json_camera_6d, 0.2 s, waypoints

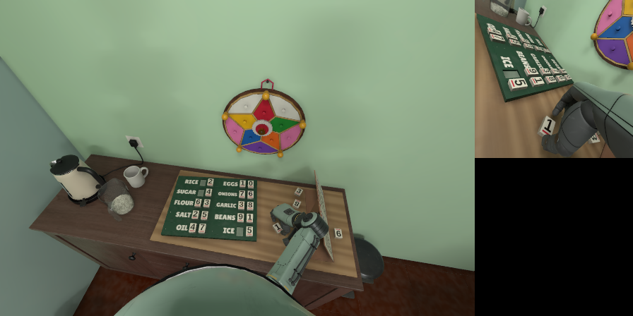R 185 304 957, 0 66 75, -47 -67 58, 29, tips 19 24 148, 19 90 150, 8 52 89, -13 48 80. Base. Head -16 49. Camera 968, 0 -66 -75
{"arm": {"position": [0.185, 0.304, 0.957], "rotation": [-0.885, 0.348, -0.310, -0.466, -0.668, 0.580], "gripper": 0.029, "thumb": [0.019, 0.024, 0.148], "index": [0.019, 0.090, 0.150], "middle": [0.008, 0.052, 0.089], "ring": [-0.013, 0.048, 0.080]}, "base": [0.000, 0.000, 0.000], "head": [-0.286, 0.850]}

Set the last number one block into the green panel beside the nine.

{"arm": {"position": [0.185, 0.310, 0.964], "rotation": [-0.885, 0.349, -0.308, -0.465, -0.669, 0.580], "gripper": 0.029, "thumb": [0.019, 0.023, 0.148], "index": [0.019, 0.091, 0.150], "middle": [0.008, 0.052, 0.089], "ring": [-0.013, 0.048, 0.080]}, "base": [0.000, 0.000, 0.001], "head": [-0.286, 0.850]}
